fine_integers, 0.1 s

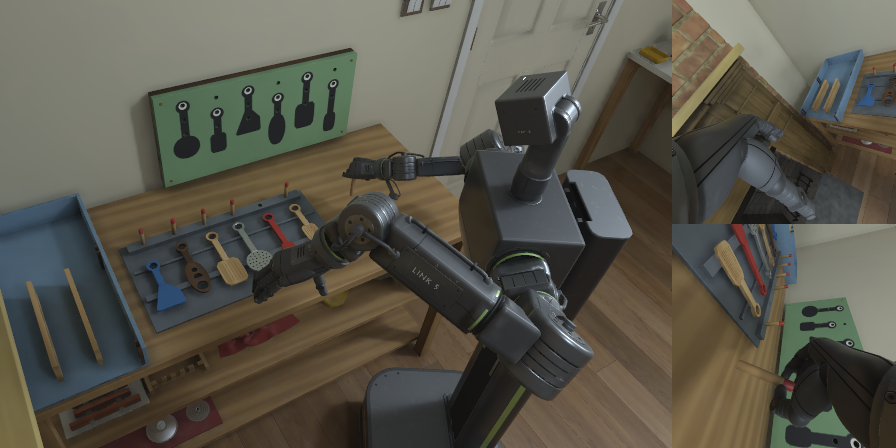R 336 -490 113, 19 -63 -75, 98 11 16, 3, tips 15 28 90, 15 48 92, 5 38 55, -8 36 49, -18 35 44. L 505 291 547, 0 0 -100, -100 0 0, 81, tips 13 10 103, 18 -89 104, 3 -90 105, -11 -90 102, -24 -88 86. Base. Camera 511 854 1276, -7 -70 -71, -99 0 10
33646,-48973,11262,17056,17898,-4596,254,1457,2756,9034,1536,4775,9152,542,3766,5455,-820,3566,4888,-1845,3491,4442,50514,29076,54675,22222,-22163,-14,8060,1263,1034,10330,1774,-8903,10426,337,-8952,10525,-1054,-9012,10209,-2367,-8787,8574,0,0,0

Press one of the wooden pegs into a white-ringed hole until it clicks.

33666,-49632,10429,14757,16542,-7748,0,1495,3234,8877,1575,4385,8953,541,3769,5448,-822,3570,4872,-1825,3496,4440,50532,29054,54665,22227,-22171,-10,8060,1263,1034,10330,1774,-8903,10426,337,-8952,10525,-1054,-9012,10209,-2367,-8787,8574,-6,-2,2
